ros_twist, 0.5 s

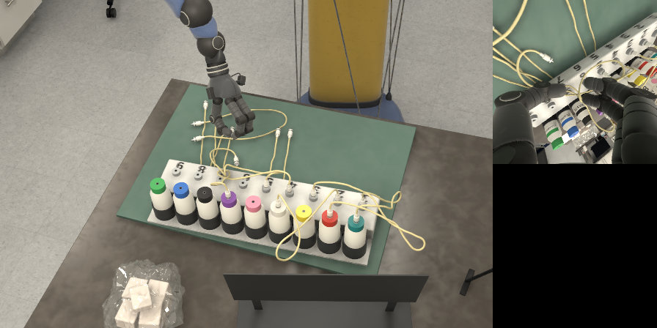R 865 -317 142, 53 23 -81, 48 71 51, 26, tips 0 -25 159, 15 23 160, -15 24 160. Base. Camera 2120 -38 1548, -63 -13 -77, -10 99 -8

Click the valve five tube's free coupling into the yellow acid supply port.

twist: {linear: {x: 0.002, y: -0.015, z: -0.034}, angular: {x: -0.75, y: 0.43, z: 1.08}}
gripper: {position: 0.027}
thumb: {thumb_x: 0.000, thumb_y: 0.000, thumb_z: 0.000}
index: {index_x: 0.000, index_y: 0.000, index_z: 0.000}
middle: {middle_x: 0.000, middle_y: 0.000, middle_z: 0.000}
cmd_vel: {linear: {x: 0.000, y: 0.000}, angular: {z: 0.000}}
